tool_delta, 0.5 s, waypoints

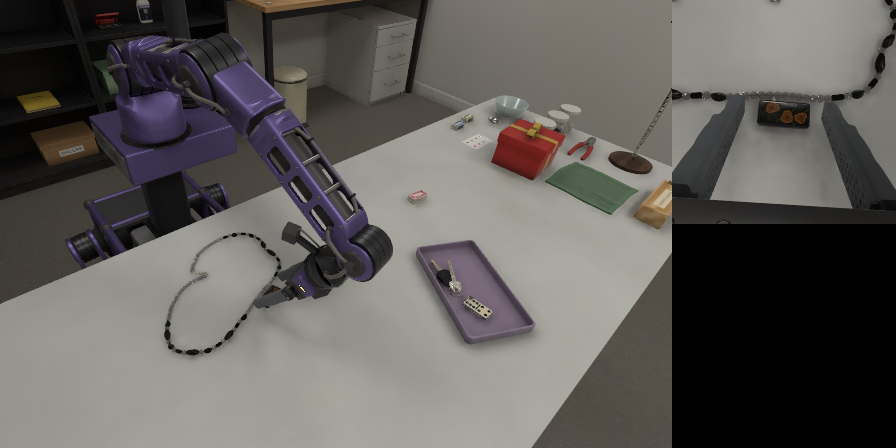R -82 590 513, -61 72 32, 46 0 89, 66. Camera 1370, 4 64 77, 100 -6 0

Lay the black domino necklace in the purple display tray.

R485501515
